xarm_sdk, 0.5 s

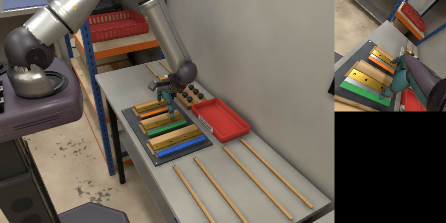R 457 27 922, 0 1 -100, 2 100 1, 71, tips 15 -11 123, 16 105 124, 6 44 78, -10 40 66, -22 39 60. Base. Camera 76 -731 1552, 36 71 -61, 89 -46 0
arm.set_servo_cartesian([456.9, 27.0, 922.0, 179.7, 0.1, 178.6])
arm.set_gripper_position(626)
arm.move_thumb(15.0, -11.3, 123.3)
arm.move_index(15.6, 104.9, 124.0)
arm.move_middle(6.0, 44.0, 77.6)
arm.move_ring(-9.8, 39.9, 66.3)
arm.move_little(-21.7, 39.4, 59.6)
base.move(0.0, 0.0, 0.0)

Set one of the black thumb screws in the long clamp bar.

arm.set_servo_cartesian([472.1, 31.5, 930.1, 179.7, 0.1, 176.6])
arm.set_gripper_position(402)
arm.move_thumb(15.2, 7.9, 124.1)
arm.move_index(15.3, 88.8, 125.2)
arm.move_middle(6.0, 43.9, 74.5)
arm.move_ring(-9.8, 39.8, 66.3)
arm.move_little(-21.6, 39.5, 59.6)
